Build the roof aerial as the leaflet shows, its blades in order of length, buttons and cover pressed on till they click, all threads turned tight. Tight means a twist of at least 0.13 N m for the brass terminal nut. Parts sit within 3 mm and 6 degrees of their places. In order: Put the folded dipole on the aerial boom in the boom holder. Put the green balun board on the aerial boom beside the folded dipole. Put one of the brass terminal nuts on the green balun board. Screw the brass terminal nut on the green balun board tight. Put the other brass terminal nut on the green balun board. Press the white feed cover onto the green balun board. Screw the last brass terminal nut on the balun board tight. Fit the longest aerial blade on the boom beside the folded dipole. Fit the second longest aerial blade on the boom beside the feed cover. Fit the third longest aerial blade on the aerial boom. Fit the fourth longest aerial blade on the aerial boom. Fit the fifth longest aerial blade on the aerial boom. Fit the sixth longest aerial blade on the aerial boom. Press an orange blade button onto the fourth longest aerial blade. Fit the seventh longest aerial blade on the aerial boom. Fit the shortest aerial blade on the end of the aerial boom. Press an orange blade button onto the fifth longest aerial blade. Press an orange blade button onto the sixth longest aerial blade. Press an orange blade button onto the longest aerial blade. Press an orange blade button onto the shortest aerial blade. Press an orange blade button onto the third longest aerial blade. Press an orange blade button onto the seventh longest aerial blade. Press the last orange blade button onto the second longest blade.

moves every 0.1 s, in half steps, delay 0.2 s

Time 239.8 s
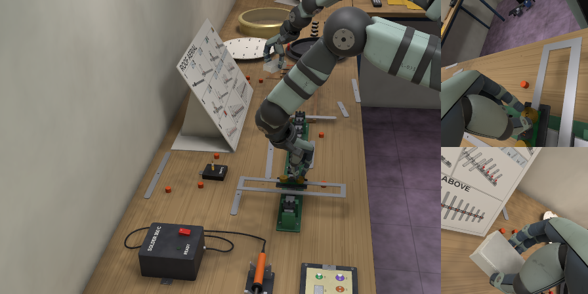C531 R537682684500600500434500575032t513516605i520561605m505561605r491536547e601592631 L537692534496600496432495427002t511471605i513449606m506463562r491466556e554591496

L499498497501386503500
L500500496501384503500
L500500496500390500500
L499498497500398500500
L499498497501412503500i500501500
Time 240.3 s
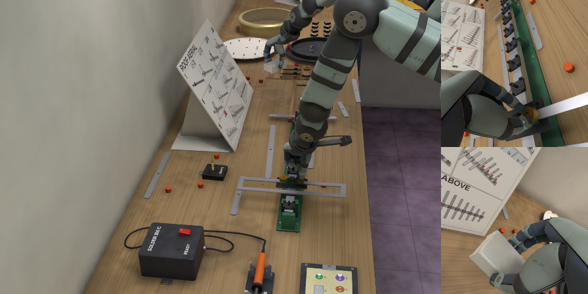C531 R537683684500600500434500575032t513516605i520561605m505561605r491536547e601593631 L537693534501600495524495403001t512470605i513451606m506463562r491466556e556580489

L501498498501446503500
L501498498502480501500
Lt501500500
hold
hold
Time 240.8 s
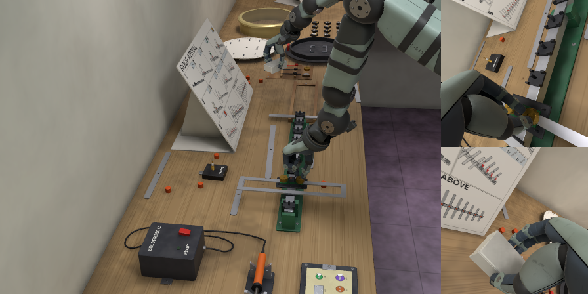C531 R537683684500600500434500575032t513516605i520561605m505561605r491536547e601593631 L537692534503600497576496435000t512470605i513451606m506463562r491466556e562576497

hold
L503508499e491512496
L503516497500506500500e481520488
L501514496498538499500e474520468
L504512495498574499500
